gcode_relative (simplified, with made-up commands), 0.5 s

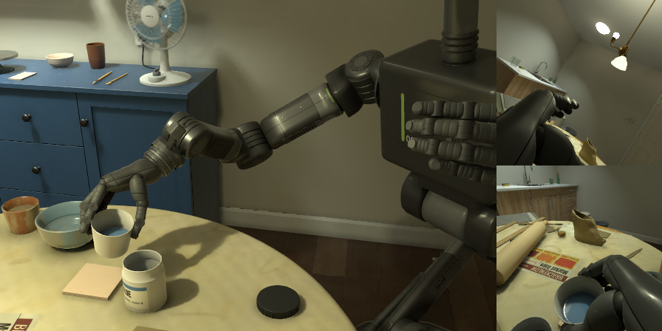R 712 -170 118, 42 48 -77, 87 -47 18, 67, tips 15 12 124, 20 98 127, 4 89 126, -12 90 122, -28 91 109. L 500 304 413, 35 -93 -11, -88 -28 -38, 96, tips 15 12 123, 21 -106 124, 4 -106 125, -13 -107 122, -28 -104 102. Camera 932 614 586, -49 -77 -41, -84 54 0

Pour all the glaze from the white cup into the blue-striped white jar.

T1 G91 G1 X-3.0 Y10.7 Z3.3 A-11.0 B-2.9 C0.7 S51.7
